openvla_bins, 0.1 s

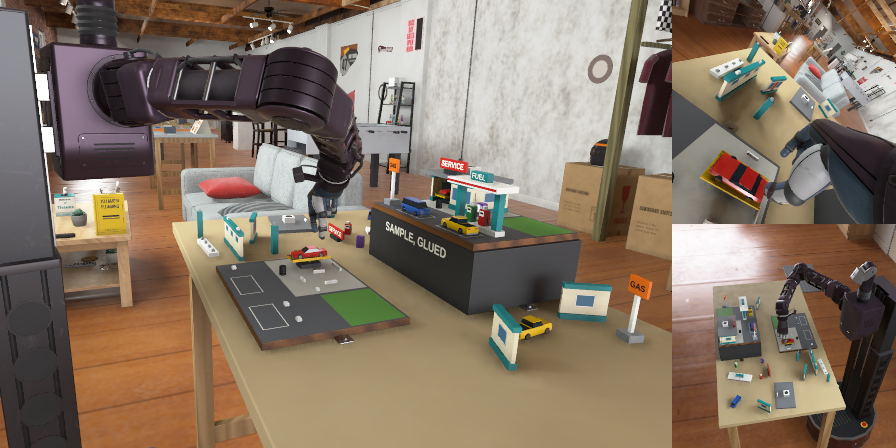R -37 13 987, -2 97 25, -32 -24 92, 23, tips 12 15 104, 13 64 106, 5 36 62, -8 34 55, -18 33 49. Base. Camera 1187, 3 -97 -25

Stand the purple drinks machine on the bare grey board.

136 125 140 129 143 126 74 128 128 128 128 128 128 128 128 128 128 128 128 128 128 128 128 128 128
